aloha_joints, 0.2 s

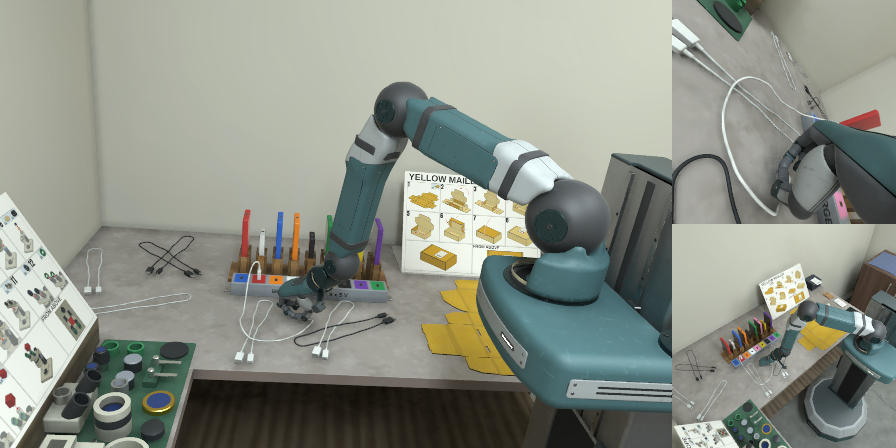R joints 49 68 102 -31 -22, 430 -419 3, -9 -24 -97, 85 -52 5, 0, tips 18 39 106, 19 51 108, 6 44 72. Torso joints 767. Base. Camera 466 742 707, -9 -93 -37, -99 6 10
[0.849, 1.179, 1.778, -0.549, -0.386, 0.00, 0.018, 0.039, 0.106, 0.019, 0.051, 0.108, 0.006, 0.044, 0.072, 0.767, 0.000, 0.000, 0.000]

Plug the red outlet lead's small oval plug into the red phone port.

[0.856, 1.192, 1.763, -0.546, -0.345, 0.00, 0.018, 0.041, 0.105, 0.019, 0.048, 0.106, 0.006, 0.044, 0.069, 0.767, 0.000, 0.000, 0.000]
